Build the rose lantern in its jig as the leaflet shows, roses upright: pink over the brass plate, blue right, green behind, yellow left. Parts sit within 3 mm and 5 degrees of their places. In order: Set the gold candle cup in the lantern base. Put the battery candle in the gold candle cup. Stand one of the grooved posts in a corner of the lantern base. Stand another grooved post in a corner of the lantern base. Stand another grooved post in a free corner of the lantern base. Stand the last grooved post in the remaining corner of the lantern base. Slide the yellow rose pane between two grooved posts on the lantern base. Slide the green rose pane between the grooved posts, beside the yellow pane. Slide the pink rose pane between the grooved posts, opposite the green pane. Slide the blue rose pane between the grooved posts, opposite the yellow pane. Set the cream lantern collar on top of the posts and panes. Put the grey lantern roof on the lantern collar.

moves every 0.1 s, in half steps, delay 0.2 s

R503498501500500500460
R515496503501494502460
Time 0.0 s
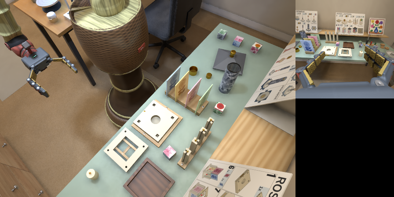C559 R405651360575524438438491422132e378534421

R538494507504482507460
R563490512507470512500
R584488517507460517460
R594486523507452521460
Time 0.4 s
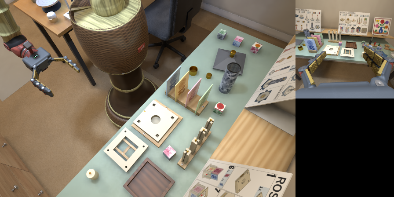C559 R410650361579527445445491417124e380532420

R594484527508450523460
R591484531506450524462
R586486534503450523500
R580484535500450525500
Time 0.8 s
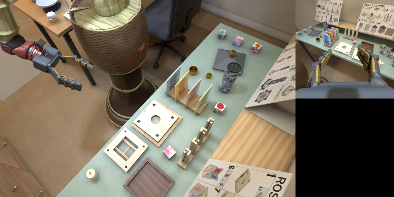C559 R430648366587543476478490403091e394523415

R576484537498452526500
R573484536495452525500
R571484535493452526500
R566484535491452525500
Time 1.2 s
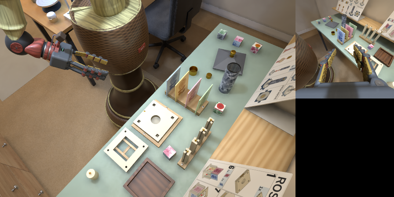C559 R447645373580559506516489402064e412514414

R563484534490452523500
R561484534487452523500
R559482530484452522500
R559482530483454520500
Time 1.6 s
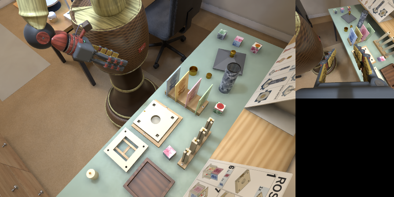C559 R462643380561574528552489415064e430506418

R557484526481454519500
R558484524478454518500
R560484523477454517500
R561482522475454513500
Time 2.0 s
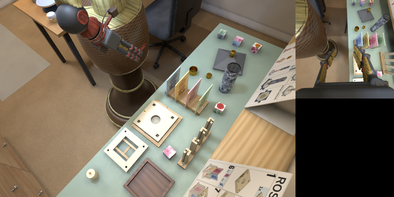C559 R475640386537587534580490441064e444500427

R562482519474454511500
R564482518473456510500
R567484519474456507500
R569484520472454503500
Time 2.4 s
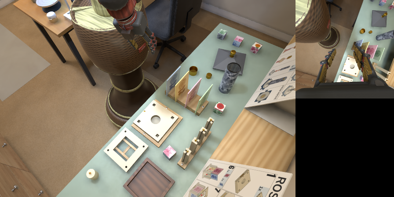C559 R489637390515595526596492474064e452496439

R570484522471454502500
R573482522472454499500
R576482523473454496500
R578484524472454494500
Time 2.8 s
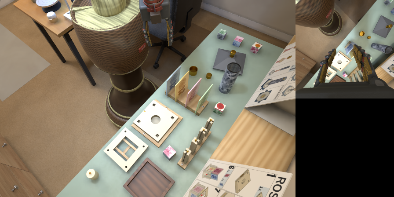C559 R504634395505599509599494510064e455494449

R580484528473454492500
R580484532474454489500
R580482537476454488500
R580482539477456487500
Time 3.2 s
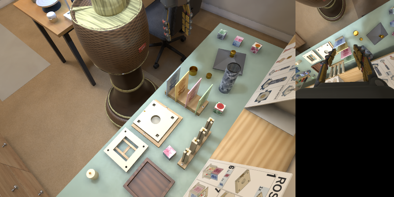C559 R524631401510599488587497548064e455493458

R576484541478456484500
R563488537484462486500
R545490530490472489500
R525494516494484492500
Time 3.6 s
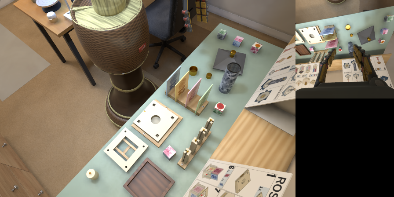C559 R539628409523595477570500572064e454493461

R507496505
hold
R496496497502500499500
hold
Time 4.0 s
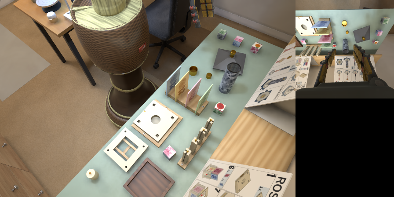C559 R544627413529593476562501578064e454493462

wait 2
R496498500
hold
R493496499
R493494499
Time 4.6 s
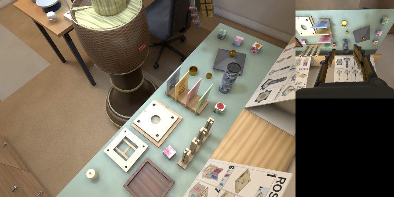C559 R544628413529593477562500578064e454493462

hold
hold
hold
R497500499
R497504499e505506497
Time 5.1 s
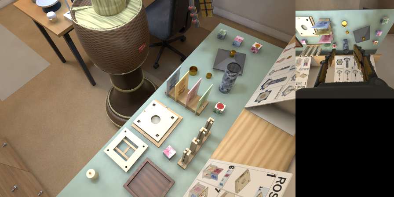C559 R544627413529593477562500578064e453493462

R497512499e505514497
R496522500e504526498
R496530500e504534498
R497538499e507538496
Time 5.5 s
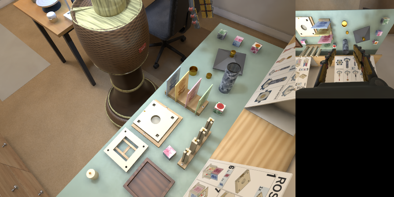C559 R544630413529593477562500578064e454496462

R497542499e511540494
R497542499e509540495
R497538499e505540497
R496536500e504540498
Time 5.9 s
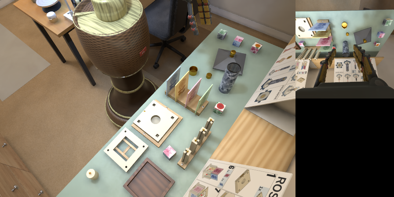C559 R544638413529593477562500578064e454502462

R496534500e502538499
R497536499e505538497
R497534499e505538497
R497534499e504538498
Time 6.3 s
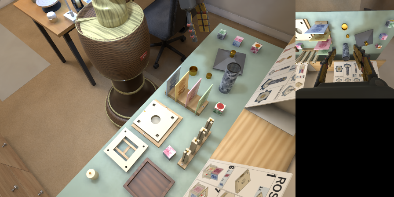C559 R544647413529593477562500578064e454513462

R497534499e502538499
R496534500e504538498
R497534499e504536498
R497532499e504536498
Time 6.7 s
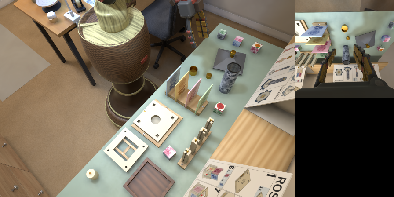C559 R544655412529593477562500578064e455519461

R497532499e504536498
R498532501e504536498
R498534501e504536498
R497534499e504538498
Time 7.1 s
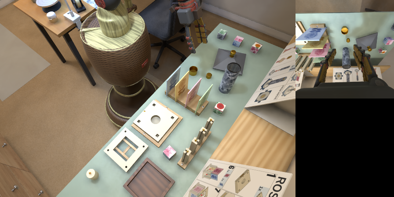C559 R544662412529593477562500578064e454527462

R497534499e504538498
R496532500e502536499
R496532500e502536499
R497534499e504536498
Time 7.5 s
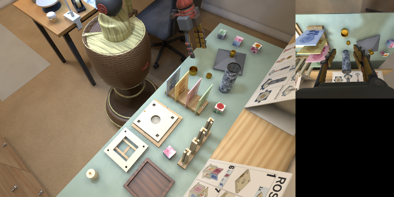C559 R544670412529593477562500578064e455535461

R497532499e504536498
R497530499e504534498
R497528499e502534499
R497530499e504536498
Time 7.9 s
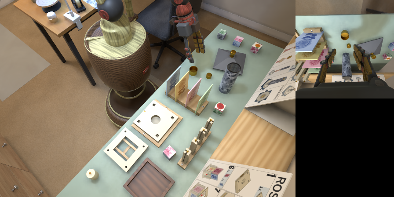C559 R544678412529593477562500578064e454542462

R498532501e504536498
R498532501e504536498
R497532499e504536498
R497526499e500534500
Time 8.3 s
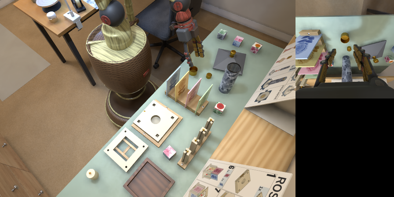C559 R544686413529593477562500578064e454552462

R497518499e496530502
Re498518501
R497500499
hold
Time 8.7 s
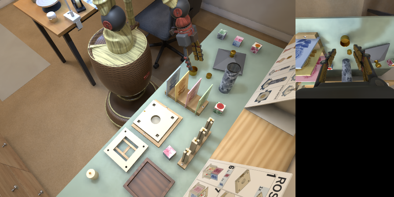C559 R544692412529593477562500578064e453557462

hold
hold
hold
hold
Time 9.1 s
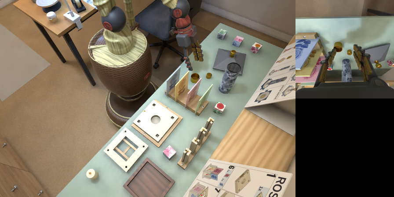C559 R544692412529593477562500578064e453558462

R498494483
R499492464
R501498445
R500508439
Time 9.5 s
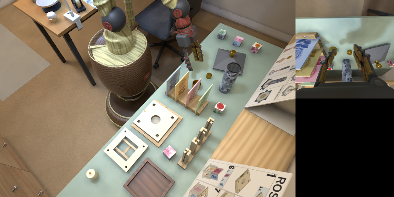C559 R544692411529593477562500578064e454558462

R501514450
R499516469499500498500
R497508486
hold
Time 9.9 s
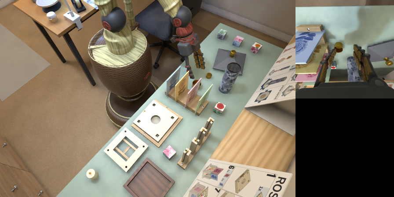C559 R544694400529593477562500578064e459558457

hold
hold
hold
hold
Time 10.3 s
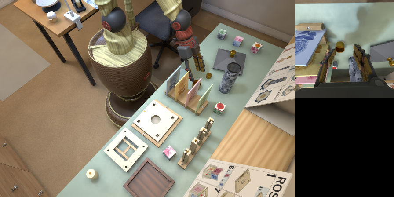C559 R544695398530593477562500578064e460559456

R500498500
hold
R500496500
hold
hold
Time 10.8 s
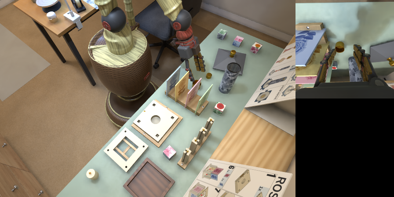C559 R545695398530593477562500578064e460559456

hold
R498498501500508500500
R500498500500518500500
R501496502500528500500
R501498502500536500500
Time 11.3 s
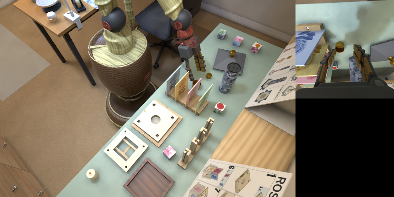C559 R545695398528593476565500576064e460559456

R503498501500538500500
R502498499500538500500
R502496499499538498500
R501496497500538500500
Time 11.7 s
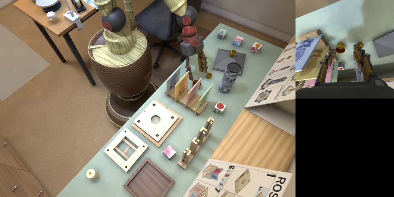C559 R546695399521593469583500556064e462560456

R500496496500540500500
R501498493500540500500
R500498491500538500500
R497498490500538500500
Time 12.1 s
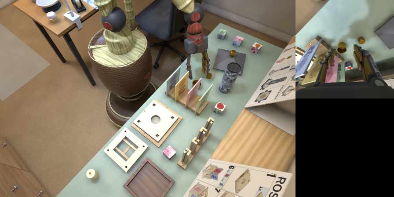C559 R547695398511593464596500530064e466563456

R497496490499538498500
R499496489499538498500
R498498488500538500500
R497498486500538500500
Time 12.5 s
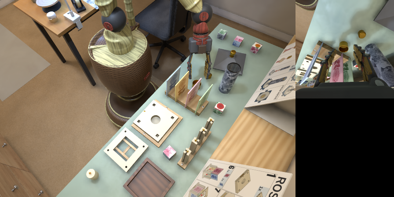C559 R547695395499592462600500497064e472565454

R496498484500538500500
R496496484500534500500
R496496488500526500500
R496496493500518500500
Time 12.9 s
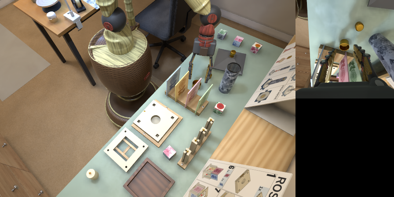C559 R547695393489593464596500473064e477567452

R495498496499510498500
R496498497
hold
hold
